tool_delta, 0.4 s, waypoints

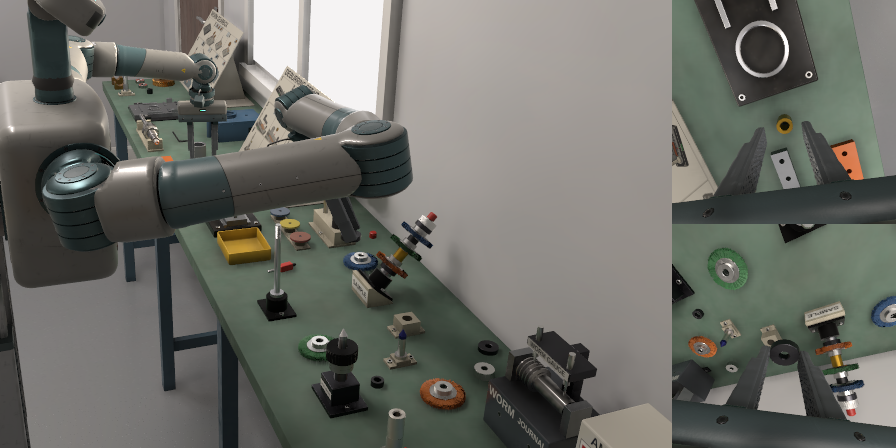R 62 682 1423, 42 90 -5, 14 -1 99, 38. L -330 825 2130, 0 100 0, -98 0 -21, 48. Base. Camera 1730, 2 43 90, 100 -5 0

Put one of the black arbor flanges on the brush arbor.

R620498418501501500490 L500500500 B500500500
